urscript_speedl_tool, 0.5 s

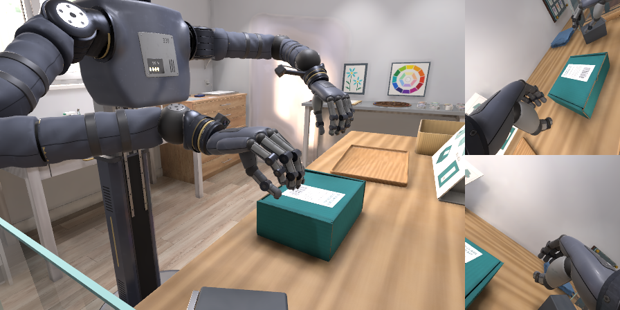R 81 179 420, 55 76 -33, 65 -65 -39, 29, tips 15 25 124, 21 69 125, 4 68 125, -13 69 122, -27 71 109. L 250 163 747, 6 98 -16, -32 17 93, 34, tips 15 -22 125, 21 -71 125, 4 -71 126, -13 -72 122, -28 -74 109. Base. Camera 1195, 0 29 96, 100 2 0

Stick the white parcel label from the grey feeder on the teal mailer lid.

halt
